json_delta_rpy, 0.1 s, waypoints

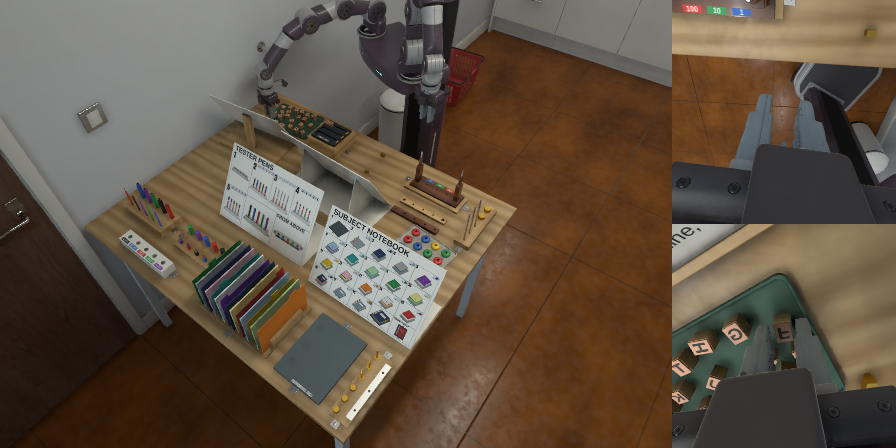R 592 -147 37, 0 1 -100, 30 -95 -1, 22. L 138 431 269, -1 0 -100, 35 -94 -1, 23. Base. Camera 1013 1646 1420, -24 -59 -77, -91 41 -3

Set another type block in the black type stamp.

{"right": {"position": {"x": 0.9, "y": 0.1, "z": -7.5}, "rotation": {"roll": 0.0, "pitch": -0.2, "yaw": 0.0}}, "left": {"position": {"x": -0.5, "y": 0.0, "z": 0.1}}, "base": {"forward": 0.3, "left": -0.3, "turn_left": 0.0}}
